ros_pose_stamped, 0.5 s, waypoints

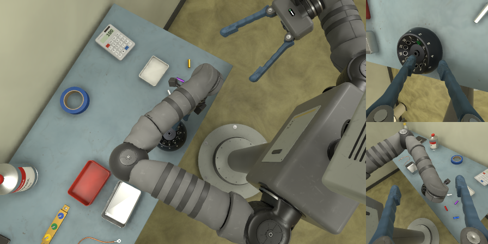R 341 -59 433, 33 80 -50, 91 -40 -5, 124. L 396 121 72, 5 50 -86, -8 -86 -50, 51. Camera 290 233 1021, 10 -12 -99, -79 -61 0
right_pose: {position: {x: 0.3414, y: -0.0587, z: 0.4329}, orientation: {x: -0.731, y: -0.463, z: -0.408, w: 0.291}}
right_gripper: {position: 0.1240}
left_pose: {position: {x: 0.3964, y: 0.1212, z: 0.0719}, orientation: {x: -0.964, y: 0.045, z: -0.011, w: 0.261}}
left_gripper: {position: 0.0507}

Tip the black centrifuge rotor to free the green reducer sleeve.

right_pose: {position: {x: 0.3413, y: -0.0586, z: 0.4331}, orientation: {x: -0.731, y: -0.463, z: -0.409, w: 0.291}}
left_pose: {position: {x: 0.3959, y: 0.1234, z: 0.0339}, orientation: {x: -0.962, y: 0.045, z: -0.014, w: 0.271}}
left_gripper: {position: 0.0501}
